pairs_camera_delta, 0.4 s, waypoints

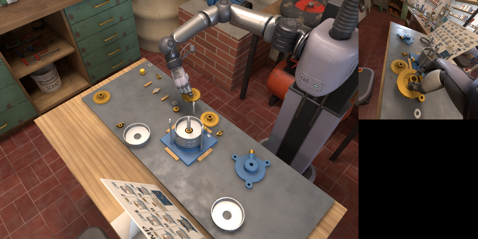R 45 -110 1090, 40 57 71, 7 76 -65, 9, tips 13 24 105, 13 53 106, 5 37 55, -8 35 49. Base. Camera 1755, -3 -62 -78

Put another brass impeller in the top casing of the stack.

position x=-6 y=-45 z=-104 rotation rx=+0.2 ry=+5.9 rz=+7.5 grip=-9 thumb thumb_x=+1 thumb_y=+8 thumb_z=-2 index index_x=+1 index_y=-9 index_z=-3 middle middle_x=+0 middle_y=+0 middle_z=+0 ring ring_x=+0 ring_y=+0 ring_z=+0 | base forward=+0 left=+0 turn_left=+0.0
